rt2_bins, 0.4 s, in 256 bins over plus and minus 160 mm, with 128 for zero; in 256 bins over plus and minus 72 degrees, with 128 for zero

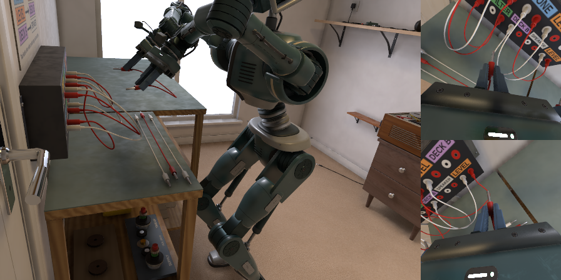R 464 -224 207, 69 -10 -71, -33 -92 -20, 12. L 459 -1 202, 69 9 -72, 33 -92 20, 12. Base. Camera 647 913 448, -40 -82 -41, -91 39 11

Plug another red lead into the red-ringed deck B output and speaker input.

0 196 124 155 136 123 154 254 179 61 132 120 123 101 254 128 128 128
